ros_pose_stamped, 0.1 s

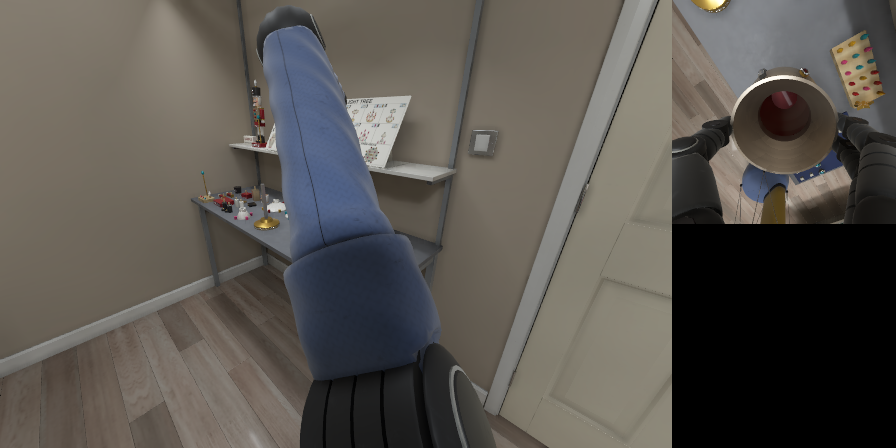R 463 -1040 1018, 1 -1 -100, -85 -52 0, 121, tips 0 -74 177, 15 70 179, -15 69 179. Base. Head -72 22. Camera 83 -98 1283, 28 -88 -39, -95 -31 0
pose: {position: {x: 0.4630, y: -1.0397, z: 1.0178}, orientation: {x: 0.873, y: -0.488, z: 0.005, w: 0.001}}
gripper: {position: 0.1213}
thumb: {thumb_x: 0.0000, thumb_y: -0.0745, thumb_z: 0.1774}
index: {index_x: 0.0152, index_y: 0.0695, index_z: 0.1786}
middle: {middle_x: -0.0152, middle_y: 0.0691, middle_z: 0.1787}
base: {forward: 0.0000, left: 0.0000, turn_left: 0.000}
head: {pan: -1.260, tilt: 0.390}

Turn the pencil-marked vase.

pose: {position: {x: 0.4638, y: -1.0369, z: 1.0230}, orientation: {x: 0.825, y: -0.566, z: 0.004, w: 0.001}}
gripper: {position: 0.1062}
thumb: {thumb_x: 0.0000, thumb_y: -0.0594, thumb_z: 0.1791}
index: {index_x: 0.0152, index_y: 0.0579, index_z: 0.1797}
middle: {middle_x: -0.0152, middle_y: 0.0586, middle_z: 0.1799}
head: {pan: -1.258, tilt: 0.390}
